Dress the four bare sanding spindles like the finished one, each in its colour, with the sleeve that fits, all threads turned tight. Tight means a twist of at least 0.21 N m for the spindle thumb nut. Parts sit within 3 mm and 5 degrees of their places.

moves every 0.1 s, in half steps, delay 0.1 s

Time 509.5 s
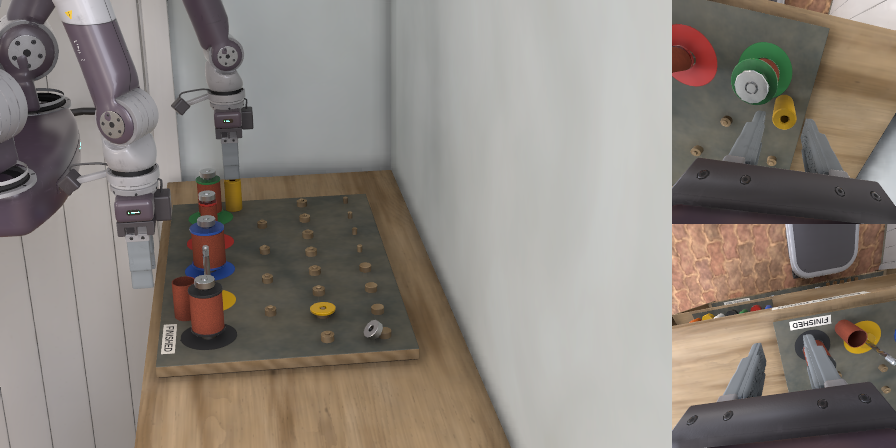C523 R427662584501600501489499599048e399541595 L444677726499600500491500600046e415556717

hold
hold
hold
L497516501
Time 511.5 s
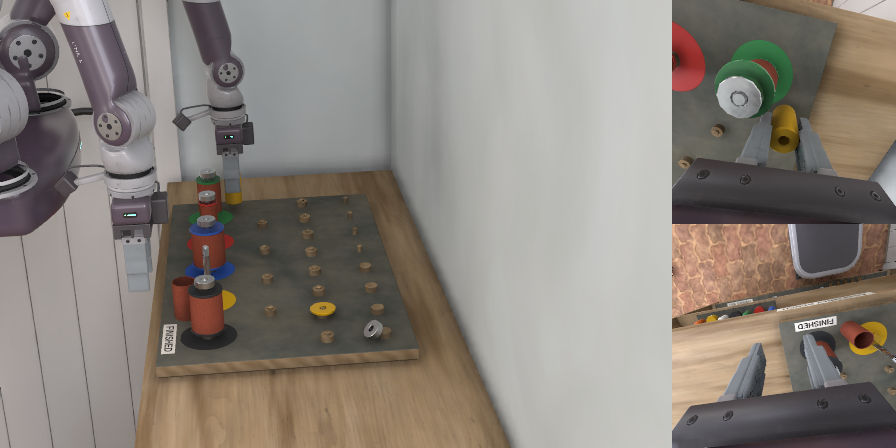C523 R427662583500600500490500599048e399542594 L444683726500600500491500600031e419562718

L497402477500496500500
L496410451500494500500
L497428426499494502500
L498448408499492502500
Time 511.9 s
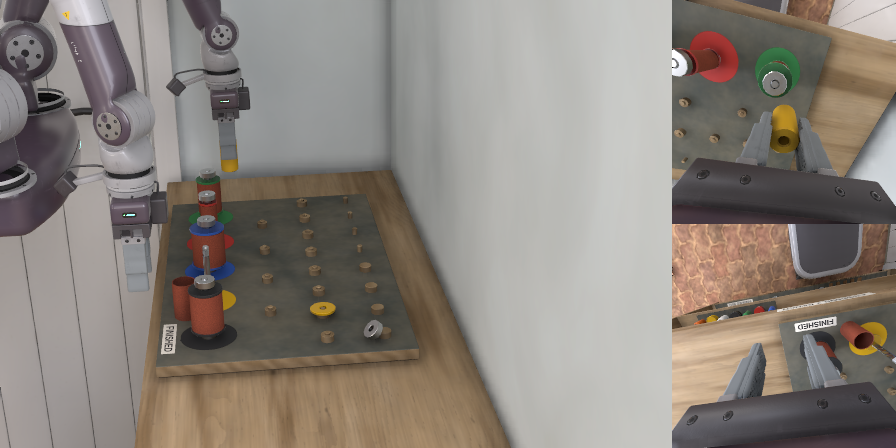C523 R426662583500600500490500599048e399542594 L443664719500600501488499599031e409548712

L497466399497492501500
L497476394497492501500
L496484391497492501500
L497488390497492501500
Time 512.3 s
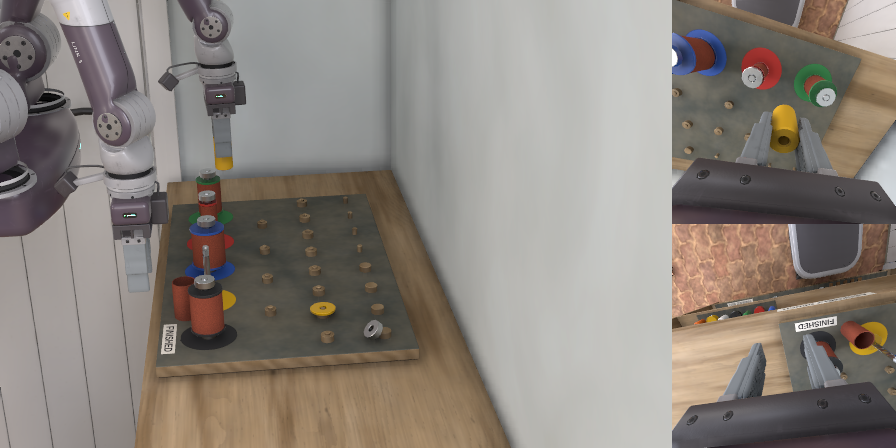C523 R426662583500600500490500599048e399542594 L443657699500600502482498598031e403543700

L496494391497492501500
L496496391497492501500
L496498391497492501500
L495500389498492499500
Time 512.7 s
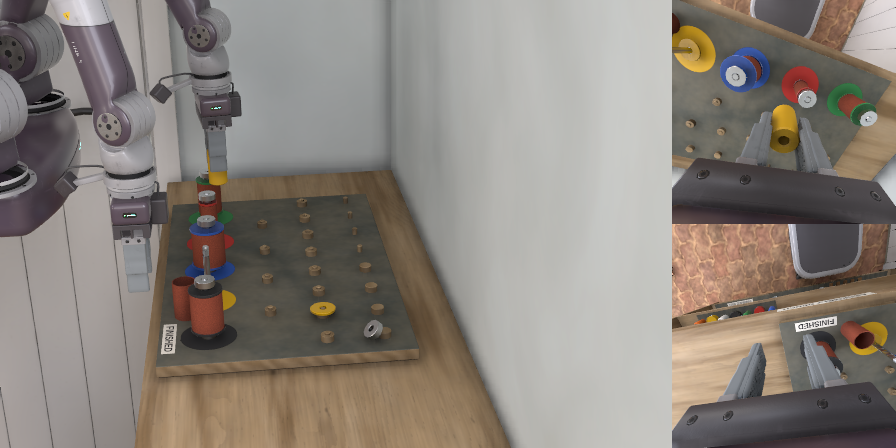C523 R426662583500600500490500599048e399542594 L443656677499600502477498597031e403543689

L494500390498492499500
L496500391497492501500
L496500391496492500500
L495502389497492501500
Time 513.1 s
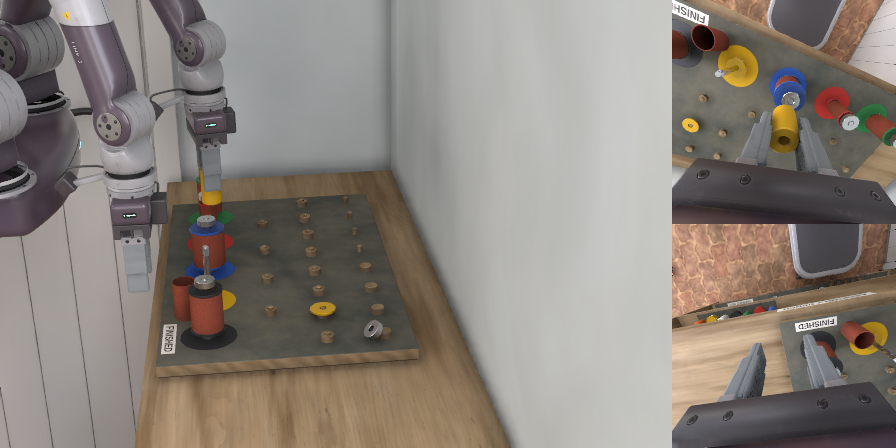C523 R426662583500600500490500599048e399542594 L442656657499600502472498596031e403546678

L495508398497494501500
L496516407497494501500
L495520432498494499500
L497524461498496499500
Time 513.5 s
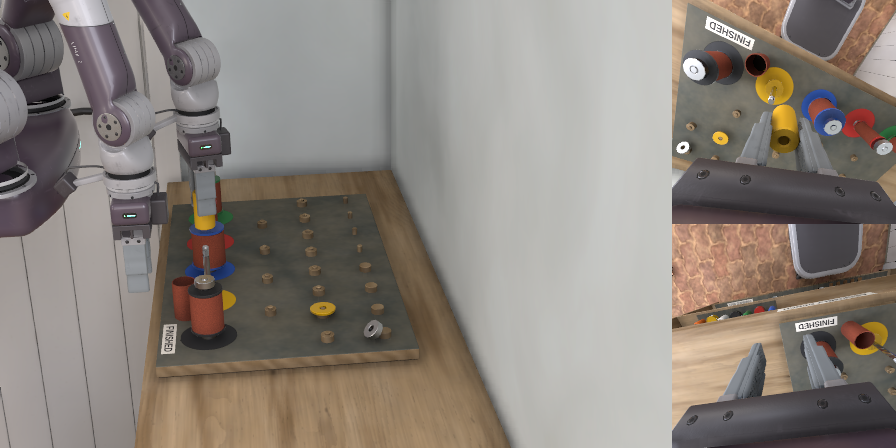C523 R426662583500600500490500599048e399542594 L442658636499600502467498594031e404551666

L498520483
hold
L498500499
hold
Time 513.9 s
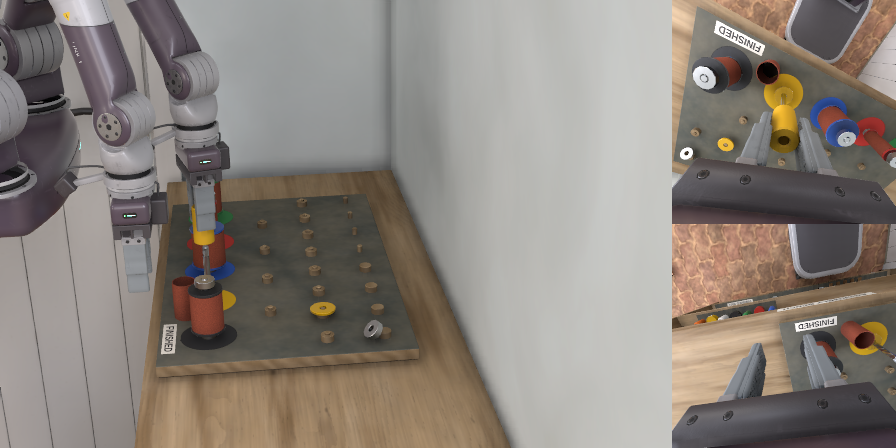C523 R426662583500600500490500599048e399542594 L442662630499600501465499594031e405555662

hold
hold
hold
L497498505
hold
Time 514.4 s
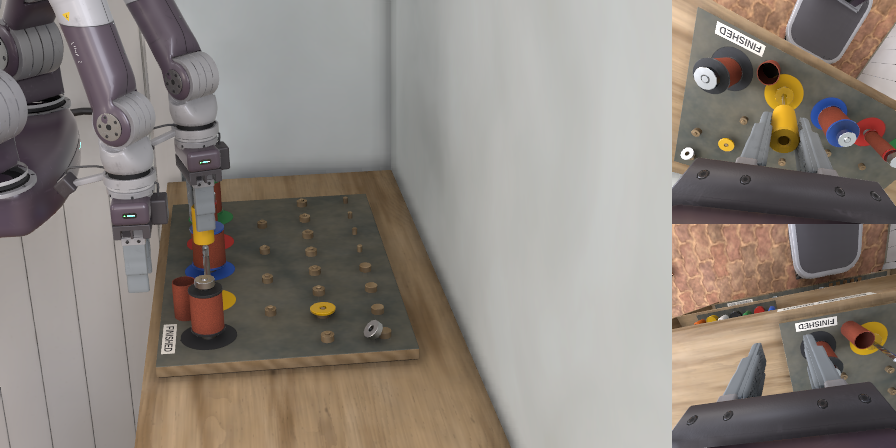C523 R426662583500600500490500599048e399542594 L442662630499600501465499594031e405555662

hold
hold
L499502502
L501508503
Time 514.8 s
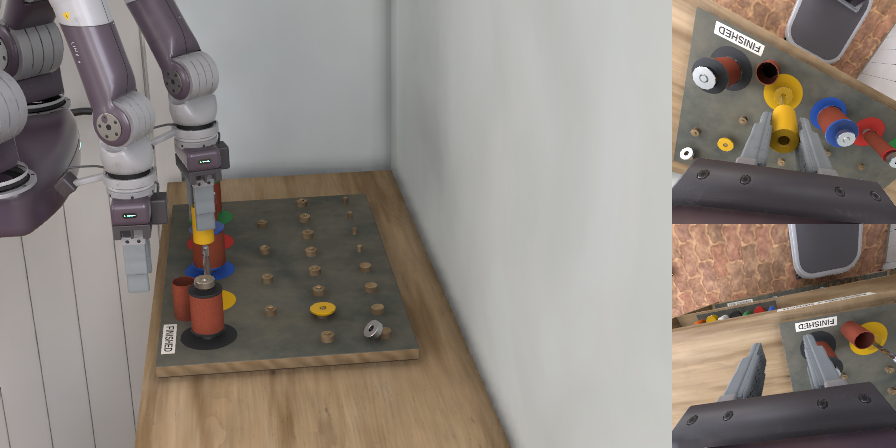C523 R426662583500600500490500599048e399542594 L442662630499600501465499594031e405555662

L500510504
L498508503
L496510502
L497514501
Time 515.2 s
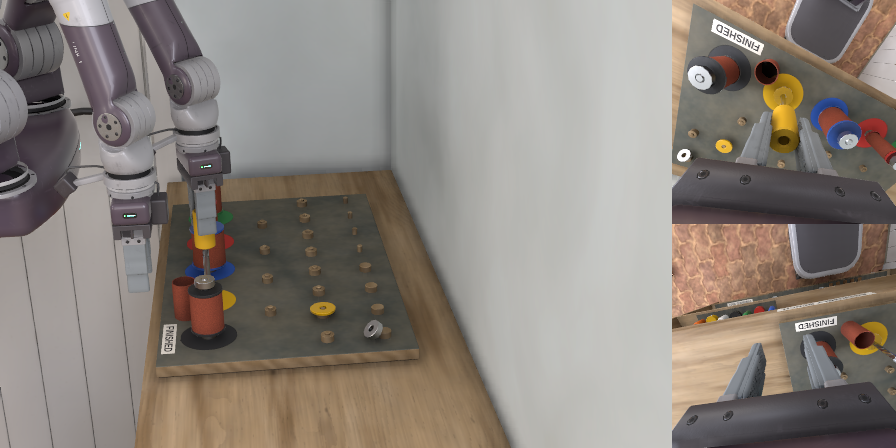C523 R426662583500600500490500599048e399542594 L442664631499600501465499594031e406556662

L497530501
L498546503
L498552503
L499552502
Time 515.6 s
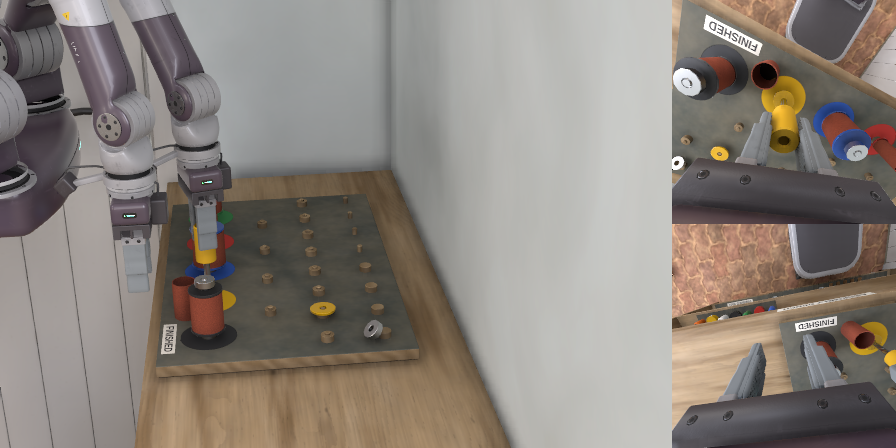C523 R426662583500600500490500599048e399542594 L442672631499600501465499594031e408559660

L499552502
L498550503
L499536502
L499520502
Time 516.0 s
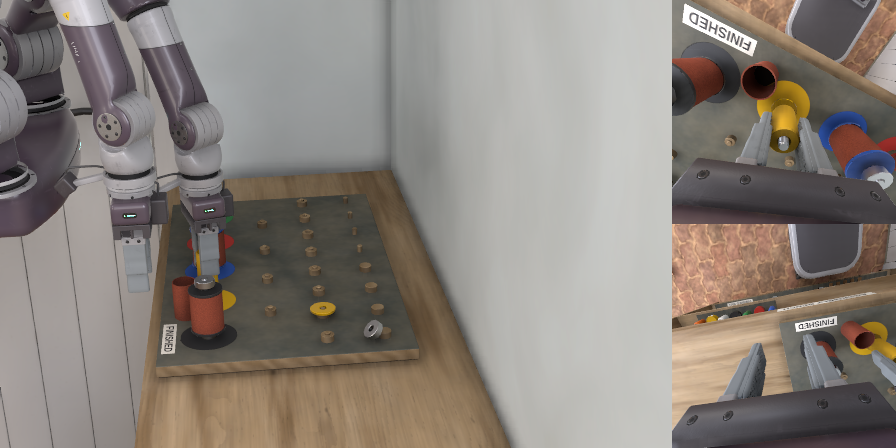C523 R426662583500600500490500599048e399542594 L442683631499600501465499594031e412567657

hold
hold
hold
L498498503500500500510
hold
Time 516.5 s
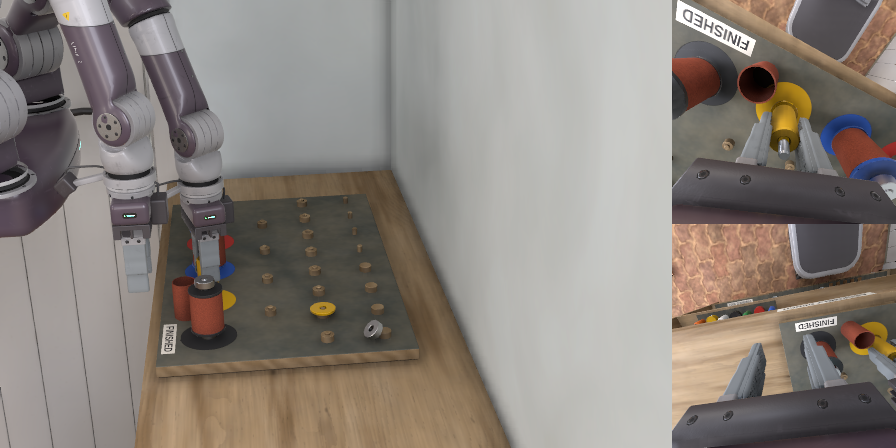C523 R426662583500600500490500599048e399542594 L442684631499600501465499594031e412569656

hold
L497498501
L497484501
L497458501
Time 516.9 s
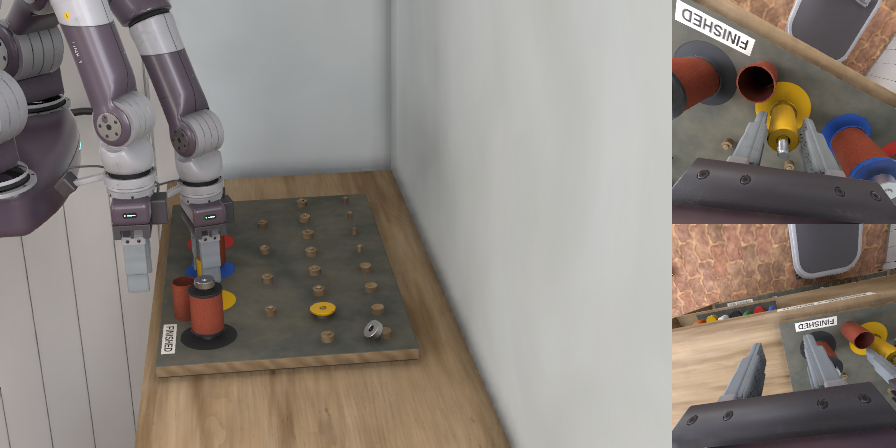C523 R426662583500600500490500599048e399542594 L442684631499600501465499594041e412569656

L497428505
L495404509
L488412532500504500500
L479438569500508500500
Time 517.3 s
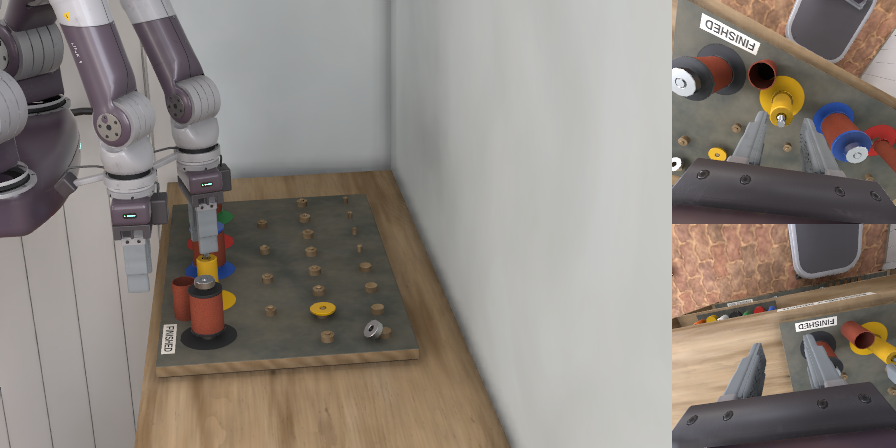C523 R426662583500600500490500599048e399542594 L442669632500600501466499594041e408560660

R502498517500498500500 L470470598500510500500
R510498543500494500500 L467486608500512500500
R516498572500488500503 L465496612502512501500
R522498594500484500500 L465498612502510501500
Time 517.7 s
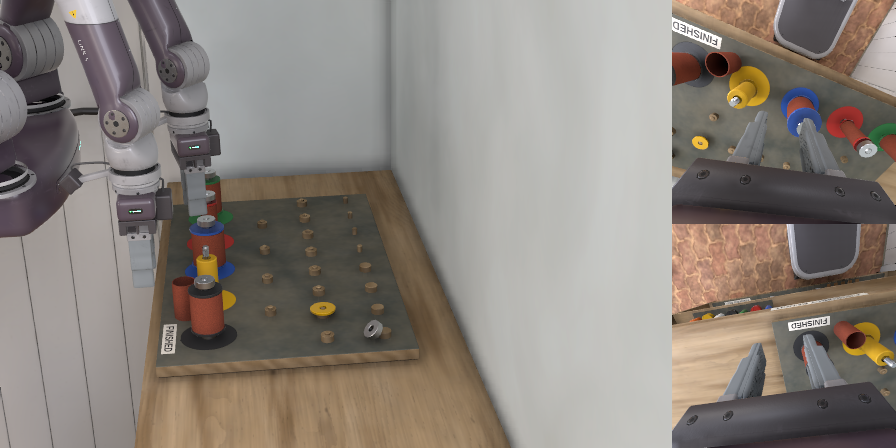C523 R428662588500600500487500599048e400542596 L436663651500600500473500596041e403549672

R525504607500480500500 L465498612502510501500
R527516613501480498500 L462500612502512501500
R523534599501482498500 L462500612502512501500
R517554575503484499500 L465500612503512499500
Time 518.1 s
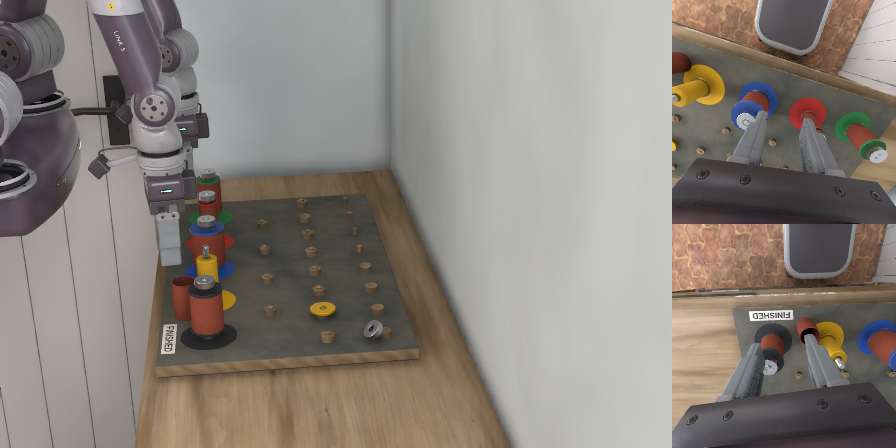C523 R433665610500600499474501596051e404543607 L429663673500600499481501598041e399544684

R510560547503486499500 L468500606503512499500
R503550523503490499500 L470500596503510502500
R500530507503494499500 L474500577503508502500
L481498556
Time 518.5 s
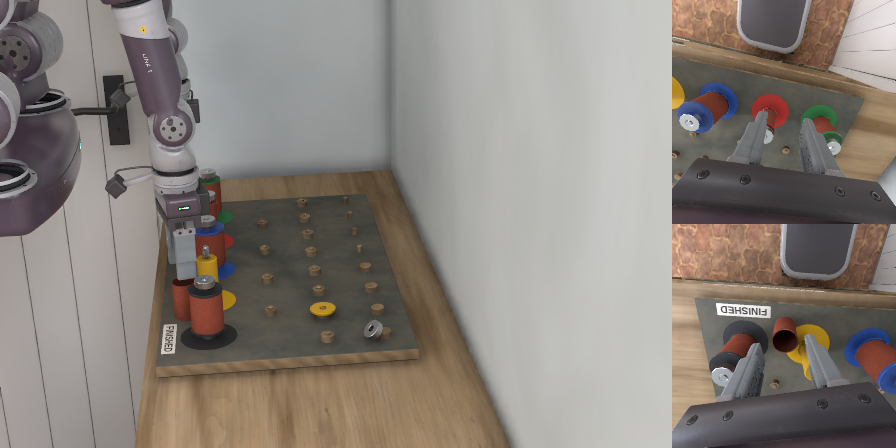C523 R435676618499600500465500594051e414551614 L423663694499600499489501599041e396541696

R497502501 L487498534503502499500
hold
hold
hold
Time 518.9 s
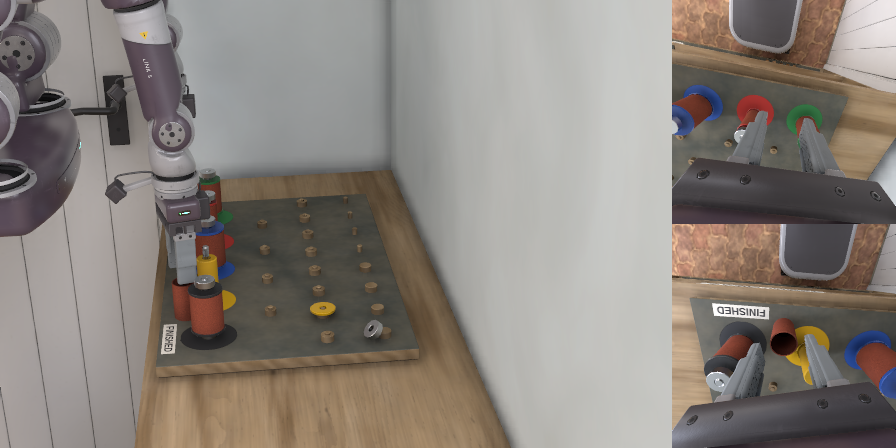C523 R435676618500600500465500594051e415553614 L421663700500600500490500600041e395540700

hold
R498498499
hold
L498500499
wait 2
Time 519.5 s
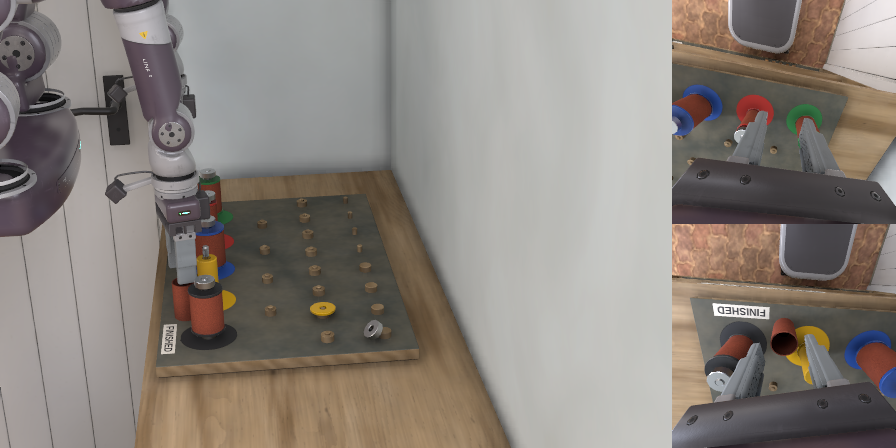C523 R435676618500600500465499594051e415553614 L421663700499600500490500600041e395540700

hold
R498518499
R497536501
R497544501
R498542499
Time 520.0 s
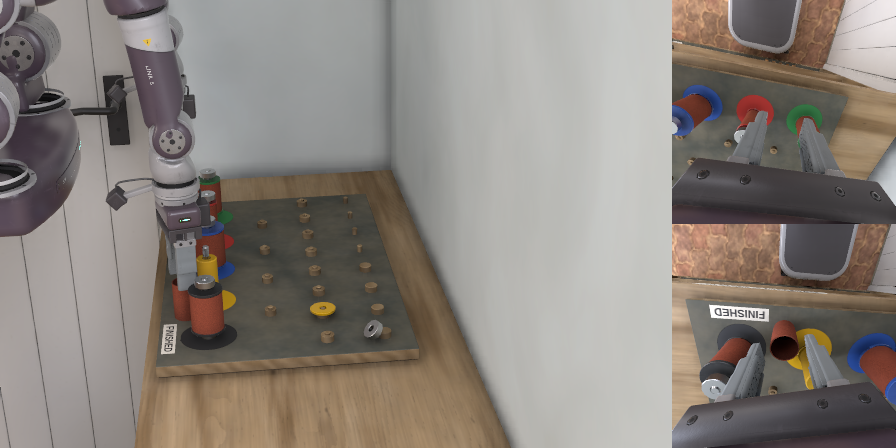C523 R435679618500600500465499594051e418556615 L421663700500600500490500600041e395540700

R498530499
R498516499
R497506501
hold
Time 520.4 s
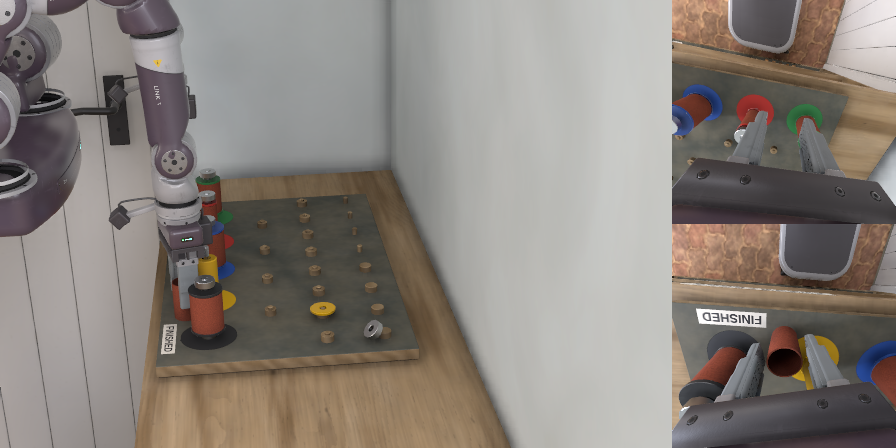C523 R436687618500600500465499594051e422561615 L421663700499600500490500600041e395540700

hold
R498498499499500497481
hold
R497498501500500500500
